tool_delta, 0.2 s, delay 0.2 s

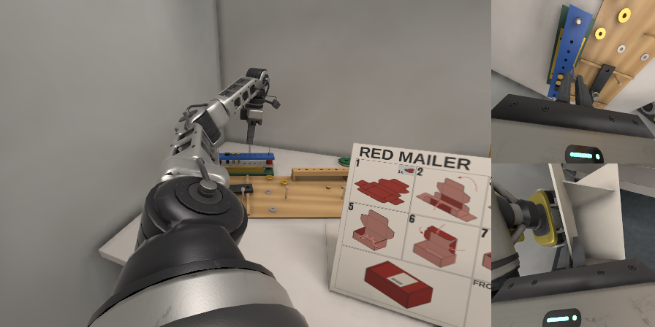R 225 232 -140, -54 81 20, 83 49 25, 3. L 16 252 642, -10 99 -2, 12 -1 -99, 10. Base. Head 74 29. Camera 406, 0 48 88, 100 0 0

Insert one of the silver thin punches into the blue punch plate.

R500499499501500500497 L484477506501500507490 B500500500
